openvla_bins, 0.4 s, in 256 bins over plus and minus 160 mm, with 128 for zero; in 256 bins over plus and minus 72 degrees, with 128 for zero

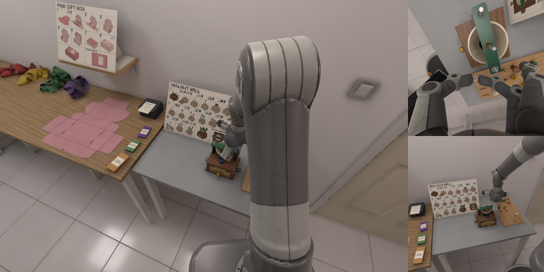R 134 82 887, 0 67 74, 70 -53 48, 8, tips 0 -18 158, 30 100 174, 0 14 160, -30 100 174. Base. Camera 900, 0 -67 -74

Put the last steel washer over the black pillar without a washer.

83 81 143 128 128 128 0 128 128 128 128 128 128 128 128 128 128 128 128 128 128 128
